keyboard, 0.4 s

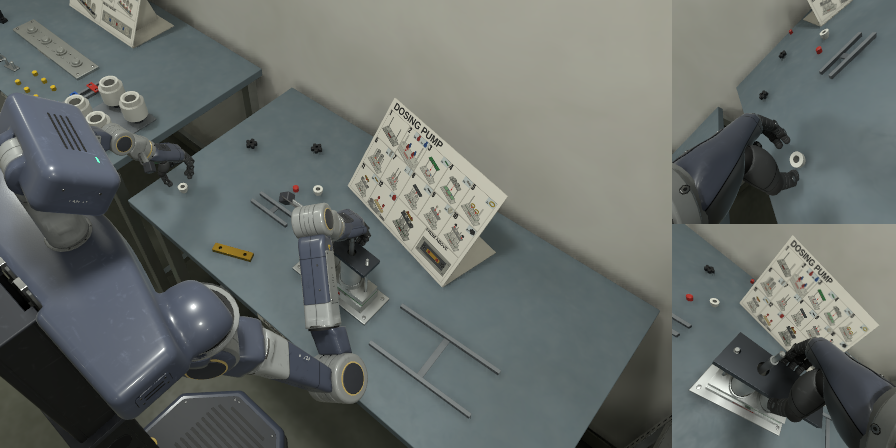R 6 1077 768, -5 100 2, 66 2 75, 52, tips 15 13 124, 21 80 126, 4 80 125, -12 80 122, -28 75 109. L -454 1203 1085, 0 100 -1, -78 -1 -62, 42, tips 15 -19 124, 24 -76 126, 6 -75 125, -10 -40 66, -21 -39 60. Base. Camera 2123, 0 79 61, 100 0 0

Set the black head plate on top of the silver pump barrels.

R> a1 f3 i1 l2 x15 L> x1
